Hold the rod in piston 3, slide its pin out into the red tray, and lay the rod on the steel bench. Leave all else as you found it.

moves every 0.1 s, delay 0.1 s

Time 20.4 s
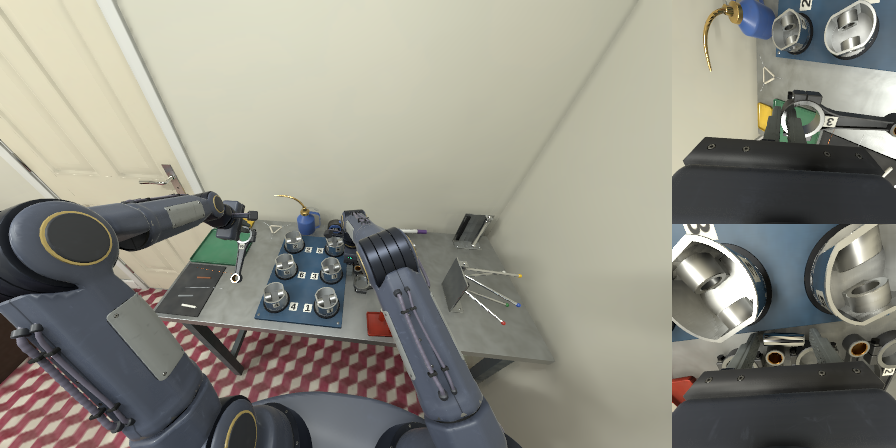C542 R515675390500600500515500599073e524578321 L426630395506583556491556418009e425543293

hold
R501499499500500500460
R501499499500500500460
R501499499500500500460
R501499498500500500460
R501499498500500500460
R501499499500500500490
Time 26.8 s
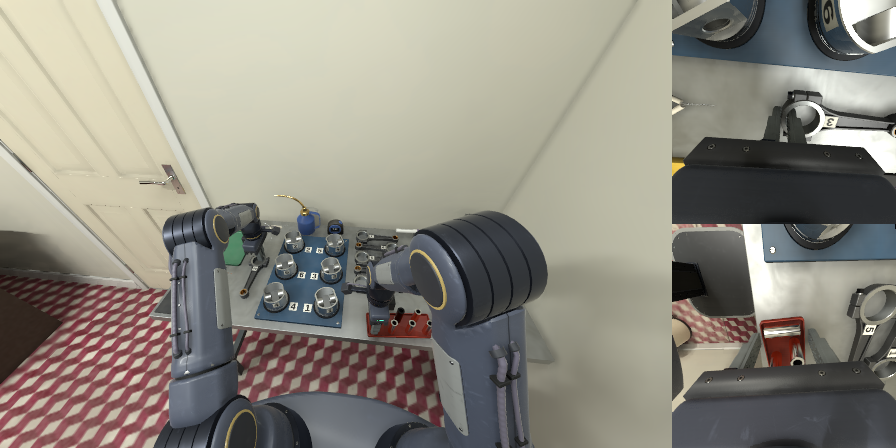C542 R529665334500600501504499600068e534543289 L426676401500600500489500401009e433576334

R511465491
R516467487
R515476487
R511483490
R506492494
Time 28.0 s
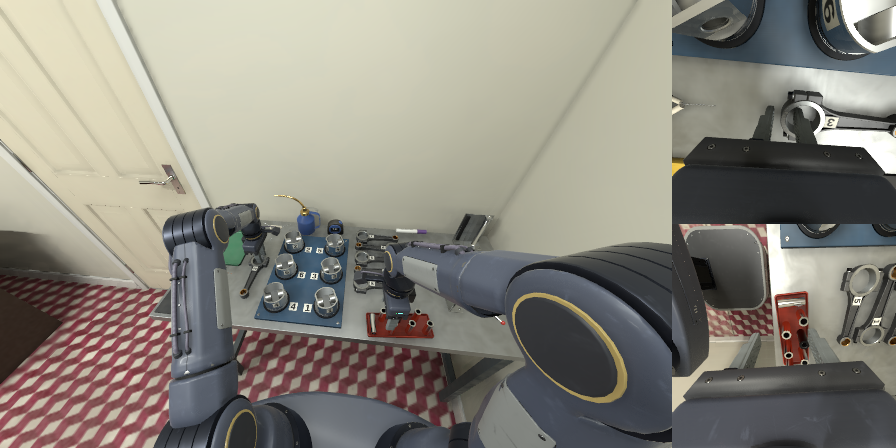C542 R536646328500600500504500600068e545534271 L426677401500600500489500401028e433576335

R500499500
hold
hold
L501496499
L501491498
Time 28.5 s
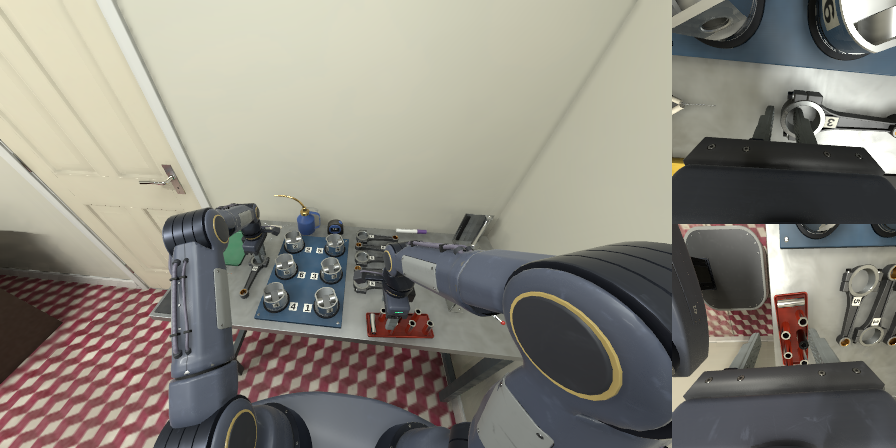C542 R536646329500600500504500600068e545534271 L426676401500600500489500401028e433576334

L500482498502500500500
L500475497504500500500
L500469495507500499500
L500464493511500499500
L500463490514500499500
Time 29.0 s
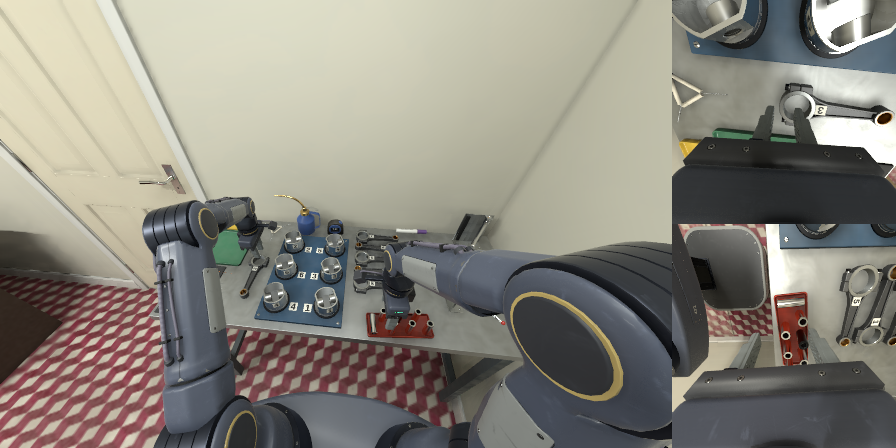C542 R536646329500600500504500600068e545534271 L426663399501599511489511401028e432564326

L500463489516500498500
L500464489516500498500
L499465490515500498500
L500475493510500499500
L500483495506500499500
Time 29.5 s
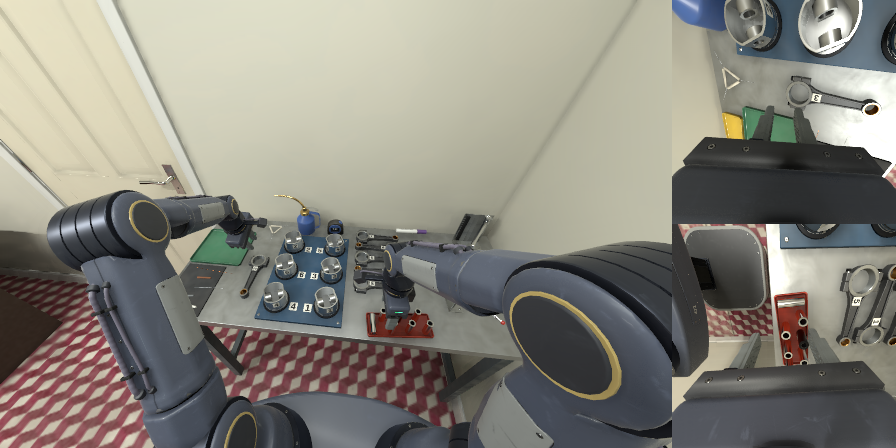C542 R536646329500600500504500600068e545534272 L425646395504594535490535407028e428550310

L501492497503500500500
hold
hold
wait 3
L500499500
hold
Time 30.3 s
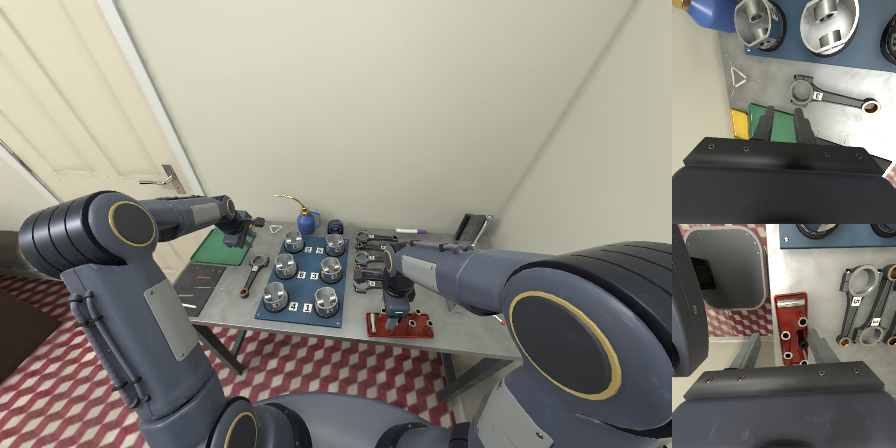C542 R536646329500600500504500600068e545534272 L425644394504592538490539408028e427548305

L500499499
hold
hold
hold
hold
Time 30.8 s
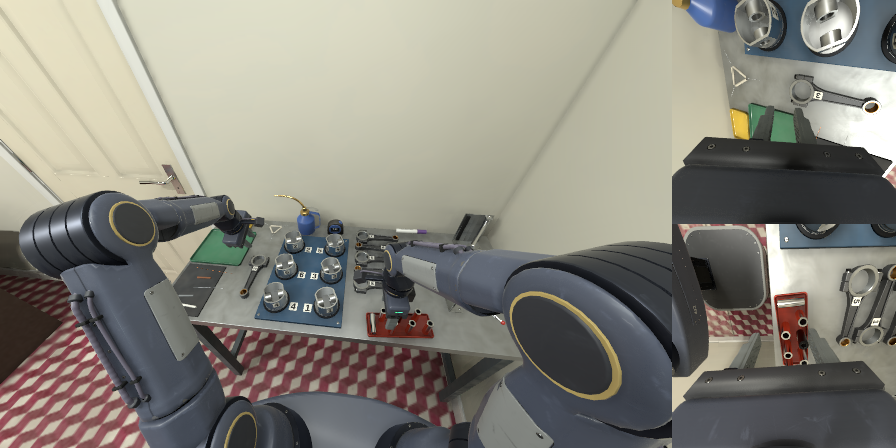C542 R536646329500600500504500600068e545534272 L425644394504592538490539408028e427548305

hold
hold
hold
hold
hold
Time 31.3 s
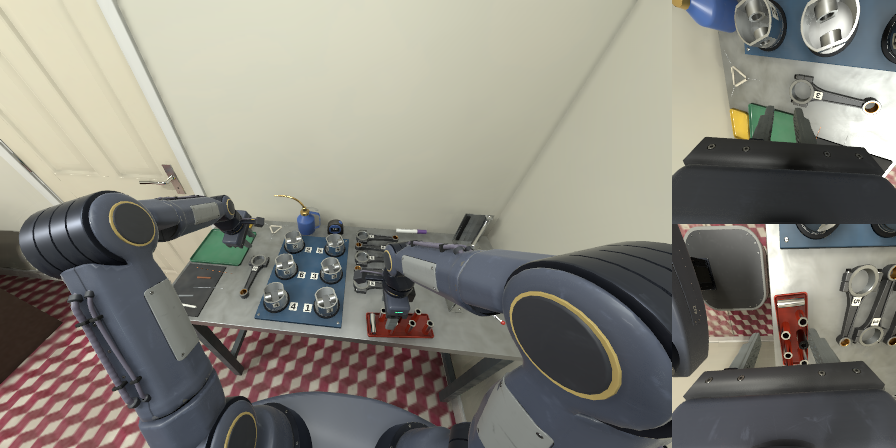C542 R536646329500600500504500600068e545534271 L425644394504592538490539408028e427548305

done
